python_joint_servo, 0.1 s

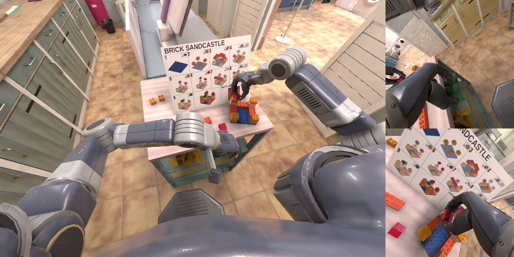R joints 70 77 -75 105 69 -73 19, 504 -288 974, 0 0 -100, 98 21 0, 27, tips 15 26 124, 24 67 126, 6 68 125, -10 43 56, -22 42 50. L joints 0 64 -77 114 56 -77 22, 251 -147 935, 1 0 -100, -11 99 0, 48, tips 15 -15 124, 24 -78 125, 7 -78 125, -10 -40 66, -21 -40 59. Torso joints 541. Base. Camera 102 -14 1388, 53 -9 -84, -17 -99 0
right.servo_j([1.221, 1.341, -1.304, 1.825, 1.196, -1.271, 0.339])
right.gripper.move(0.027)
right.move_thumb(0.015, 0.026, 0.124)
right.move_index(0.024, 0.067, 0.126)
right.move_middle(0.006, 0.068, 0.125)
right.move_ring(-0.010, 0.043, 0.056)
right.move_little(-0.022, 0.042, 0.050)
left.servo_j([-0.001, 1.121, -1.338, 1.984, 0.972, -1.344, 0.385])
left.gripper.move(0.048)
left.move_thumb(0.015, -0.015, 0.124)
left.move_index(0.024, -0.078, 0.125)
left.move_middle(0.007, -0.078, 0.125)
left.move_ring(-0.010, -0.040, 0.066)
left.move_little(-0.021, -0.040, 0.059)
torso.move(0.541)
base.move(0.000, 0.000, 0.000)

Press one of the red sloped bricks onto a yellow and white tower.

right.servo_j([1.259, 1.344, -1.302, 1.796, 1.137, -1.289, 0.426])
right.gripper.move(0.012)
right.move_thumb(0.017, 0.040, 0.121)
right.move_index(0.023, 0.060, 0.124)
right.move_middle(0.006, 0.063, 0.123)
right.move_ring(-0.010, 0.044, 0.055)
right.move_little(-0.021, 0.042, 0.051)
left.servo_j([0.000, 1.120, -1.340, 1.984, 0.971, -1.343, 0.384])
left.move_index(0.024, -0.079, 0.125)
left.move_little(-0.022, -0.040, 0.059)
